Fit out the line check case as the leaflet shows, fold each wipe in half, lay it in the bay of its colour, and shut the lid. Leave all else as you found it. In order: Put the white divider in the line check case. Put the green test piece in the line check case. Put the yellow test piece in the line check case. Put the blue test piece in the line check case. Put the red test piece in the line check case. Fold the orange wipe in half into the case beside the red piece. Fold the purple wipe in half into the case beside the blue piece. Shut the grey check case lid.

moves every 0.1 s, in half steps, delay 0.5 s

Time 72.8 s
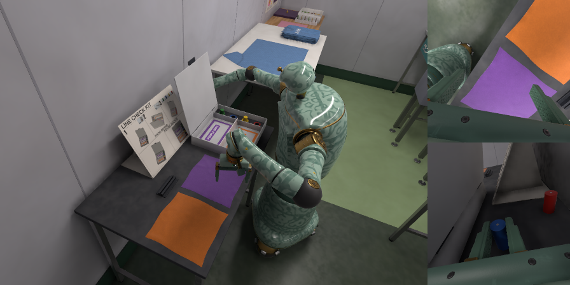C541 R495727591471524407404500529023e577683633 L531702425500600500400500504110e584657375

hold
hold
hold
R502502500500500500517
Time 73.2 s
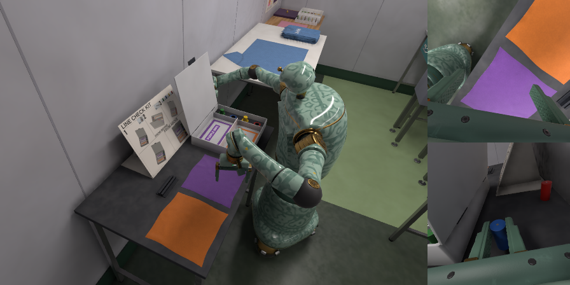C541 R500728599472524407404500529023e579684634 L532702425500600500400500504110e584657375

hold
hold
R500498500
hold
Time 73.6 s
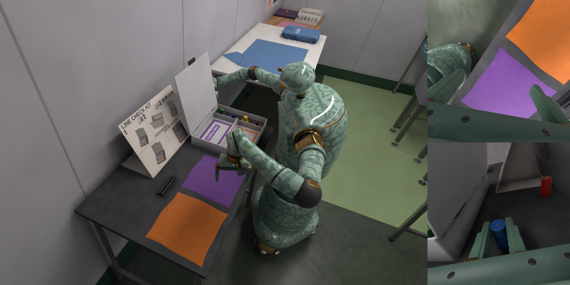C541 R500730599472524407404500529023e578685634 L532702425500600500400500504110e584657375

hold
R502500500508496498500
R501498498516492496500
R501498496521488495500
R501500498527486493500
R500500500530486495500
